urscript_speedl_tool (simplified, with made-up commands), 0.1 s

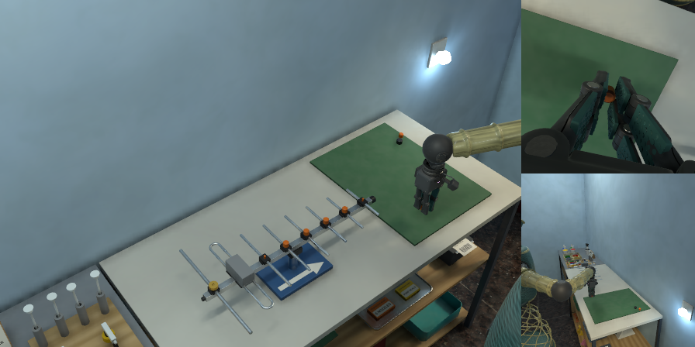R 508 1352 1363, 1 100 1, -80 1 -60, 12. Base. Camera 2231, 0 67 75, 100 0 0

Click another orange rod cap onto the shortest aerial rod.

speedl(in_tool([-0.068, 0.158, -0.134, 0.00, 0.00, 0.00]), a=5)
rq_move(255)
set_base([0.000, 0.000, 0.00])
